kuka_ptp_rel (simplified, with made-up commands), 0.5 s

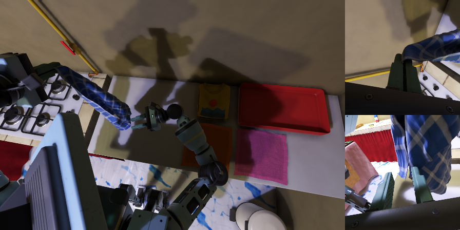R joints 80 38 -50 96 134 -70 -70, 463 -56 207, -34 93 -17, 94 34 -1, 29. L joints 163 19 -76 93 80 -100 -18, 495 52 575, 82 0 -58, -58 0 -82, 2. Torso joints 384. Base. Camera 280 -347 898, 33 16 -93, 16 -98 -11

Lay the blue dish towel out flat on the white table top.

R: PTP_REL {A1 -0.85, A2 -1.84, A3 -1.07, A4 2.23, A5 -2.44, A6 3.18, A7 1.54}
L: GRIP(3.0)
